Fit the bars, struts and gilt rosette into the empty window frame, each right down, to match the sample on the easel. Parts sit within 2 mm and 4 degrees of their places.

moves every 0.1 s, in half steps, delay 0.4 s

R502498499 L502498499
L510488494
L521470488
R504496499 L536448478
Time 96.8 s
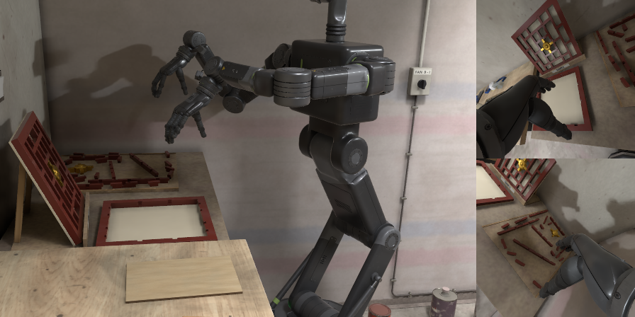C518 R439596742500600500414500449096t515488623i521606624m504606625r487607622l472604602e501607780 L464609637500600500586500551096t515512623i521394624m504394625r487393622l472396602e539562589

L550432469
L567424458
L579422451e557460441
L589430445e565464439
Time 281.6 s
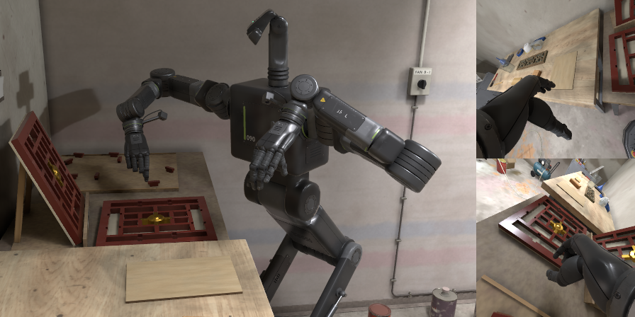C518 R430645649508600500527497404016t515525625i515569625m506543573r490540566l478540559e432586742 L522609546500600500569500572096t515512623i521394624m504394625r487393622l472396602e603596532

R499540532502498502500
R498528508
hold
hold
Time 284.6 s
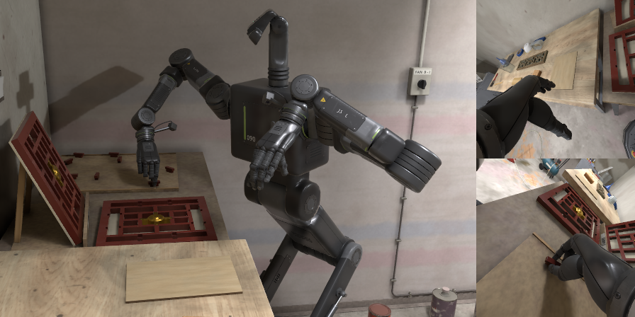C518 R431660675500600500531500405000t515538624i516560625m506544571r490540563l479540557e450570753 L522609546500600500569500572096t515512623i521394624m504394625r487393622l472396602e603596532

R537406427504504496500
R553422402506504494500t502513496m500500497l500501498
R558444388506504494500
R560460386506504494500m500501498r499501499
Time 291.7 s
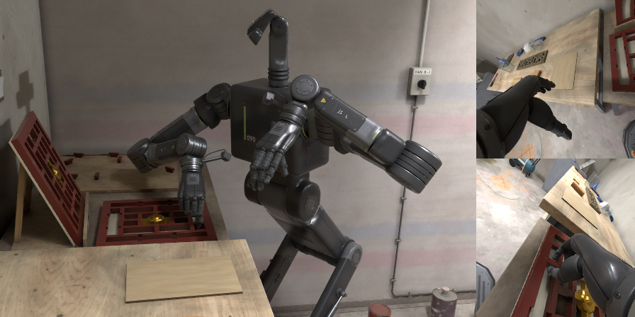C518 R476659593501600493511493401010t515530625i516567626m507544565r490542557l478541552e424638677 L522609546500600500569500572096t515512623i521394624m504394625r487393622l472396602e603596532

R387476594502500498500m499501502r500500502
R385480592502500500500r500500502
R383486592504500500500r500500502l501500501
R383488592i499499500m500500501
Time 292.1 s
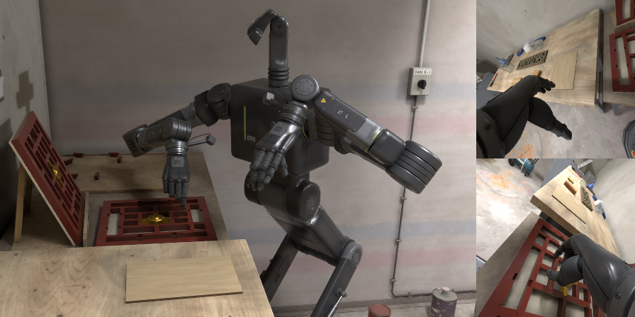C518 R462650604501600494510494401015t515526625i516569626m507543573r490541562l478540557e418629690 L522609546500600500569500572096t515512623i521394624m504394625r487393622l472396602e602596532

R381492592r500499501
R383492592502500500500r500499501l500499501
R383496592
R383496592502498502500
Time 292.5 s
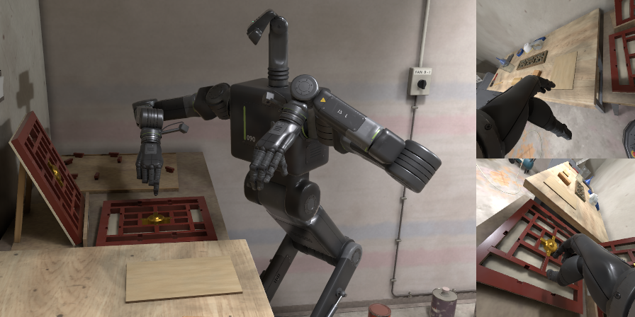C518 R439646622501600495511495401016t515526625i516569626m506544574r490541565l479540558e419610721 L522609546500600500569500572096t515512623i521394624m504394625r487393622l472396602e603596532

R383500592
R383500592504498500500
R383504592
R385504592
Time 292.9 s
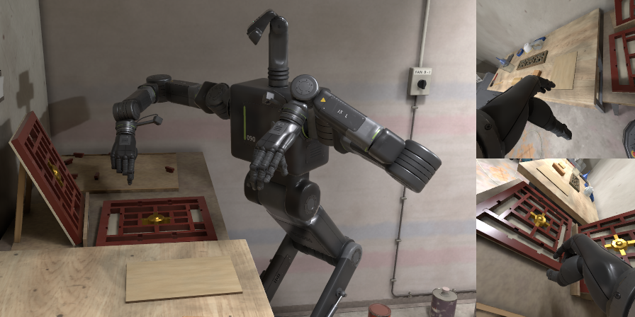C518 R417645640501600496510496401015t515526625i515569626m506543574r490540566l479539559e429591739 L522609546500600500569500572096t515512623i521394624m504394625r487393622l472396602e603596532

R385508592502500502500
R385510590
R387514588504500502500
R389518588
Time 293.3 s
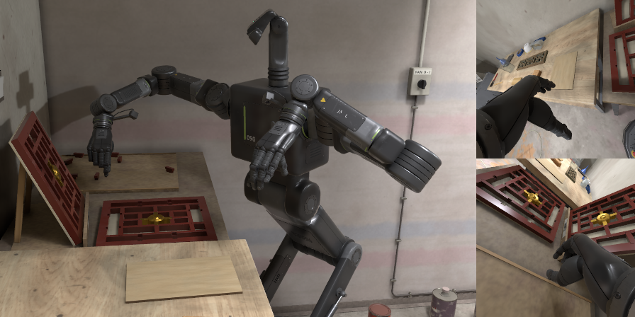C518 R394646658501600497511497401015t515526625i515569626m506543574r490540566l479539560e433584743 L522609546500600500569500572096t515512623i521394624m504394625r487393622l472396602e603596532

R399524580
R416530565504498500500
R447536540
R475536517
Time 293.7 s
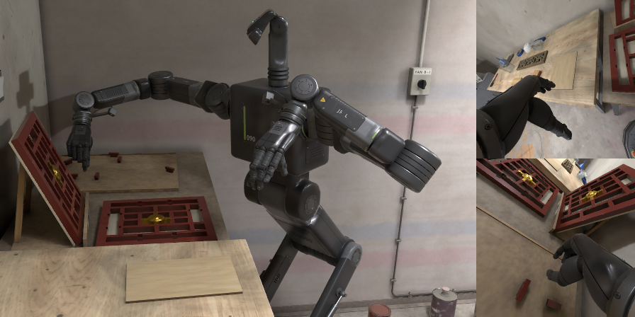C518 R371648676500600498511498401015t515526625i515569626m506543574r490540566l479539560e430588741 L522609546500600500569500572096t515512623i521394624m504394625r487393622l472396602e603596532

R494522504e496504492
R500508500
hold
hold
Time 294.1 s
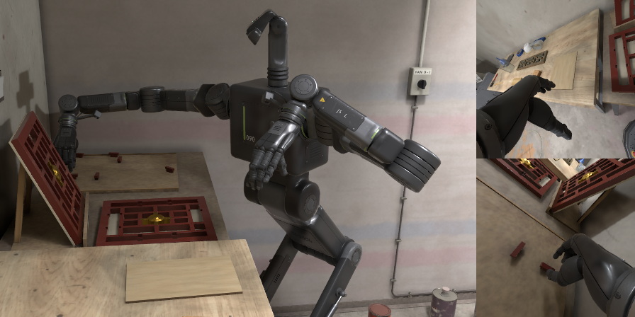C518 R357654688501600499512499401015t515526625i515569626m506543574r490540566l479539560e424600732 L522609546500600500569500572096t515512623i521394624m504394625r487393622l472396602e603596532

hold
hold
hold
R502496494
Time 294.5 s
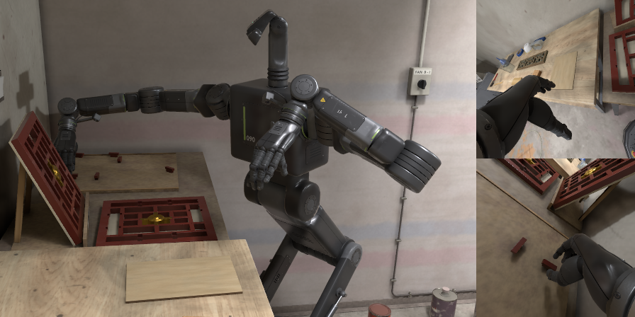C518 R356656688500600500512499401015t515526625i515569626m506543574r490540566l479539560e423600731 L522609546500600500569500572096t515512623i521394624m504394625r487393622l472396602e603596532

hold
hold
R502498498
hold
hold
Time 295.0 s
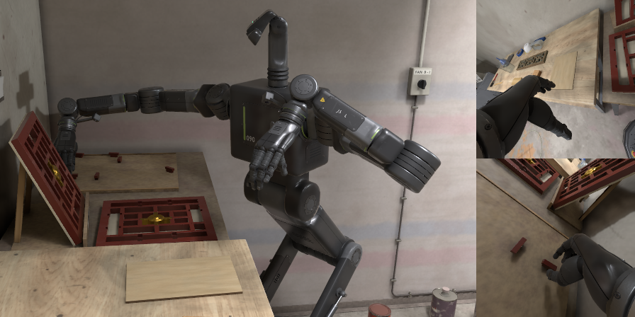C518 R356656688500600500512500401015t515526625i515569626m506543574r490540566l479539560e423600731 L522609546500600500569500572096t515512623i521394624m504394625r487393622l472396602e602596532

R502510500500502502500t500506500i500494500
R502522502
R504524502500502500500t500506500i501493500
R502514500500502500500t500505500i501493500
Rt500505500i501493500
R502500500t500505500i501493500
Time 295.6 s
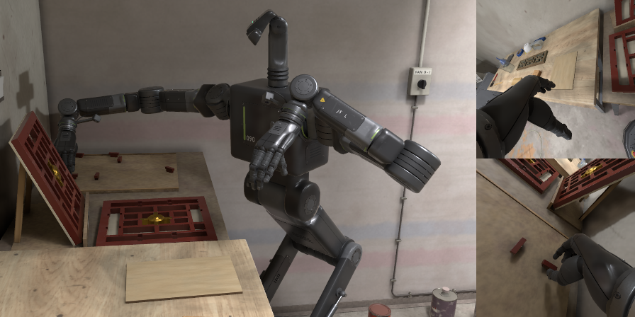C518 R356658688500600500511500401011t515528625i515566626m506543574r490540566l479539560e423600731 L522609546500600500569500572096t515512623i521394624m504394625r487393622l472396602e602596532

R502498500t500502499i500497499
Rt500506498i501492497m500500499r500500499l500500499
Rt501511496i502488495m500500497r500500497l501500497
Rt501514495i502487495
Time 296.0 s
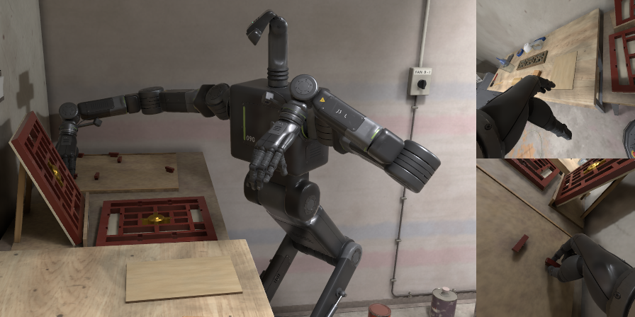C518 R356661688500600500510500401002t515534625i516559626m506543574r490540566l479539560e423601731 L522609546500600500569500572096t515512623i521394624m504394625r487393622l472396602e602596532

Rm500500497r500500497l501501497
Rt501514495i502487495m500500497r500500497l501501497
R502492498m500500497r500500497
R502486498t502513496m500500497r500500497l500500498
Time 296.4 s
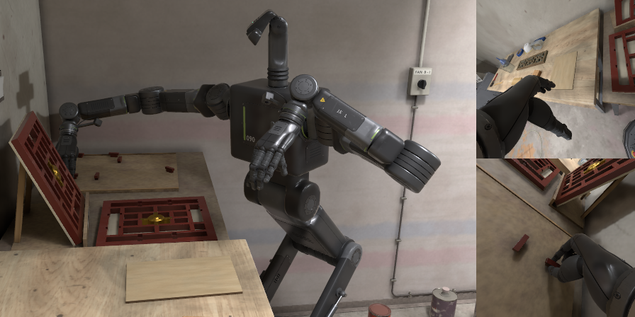C518 R356661688500600500510500401001t515534624i516557626m506544573r490540564l479539558e423601731 L522609546500600500569500572096t515512623i521394624m504394625r487393622l472396602e602596532

R500470498
R506458496500498500500m500500497r500501497l500500498
R531446481502486502500
R563442460502472504500m500500497l500501498
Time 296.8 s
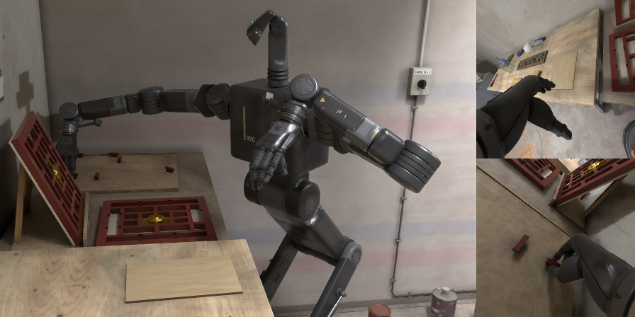C518 R357660688500600500510500401000t515535624i516557626m506544569r490540560l479540554e423601731 L522609546500600500569500572096t515512623i521394624m504394625r487393622l472396602e602596532

R592448443502458504500
R606462434500452504500m500500497r499501499l500501499
R616474428500446506500
R616482426498444506500
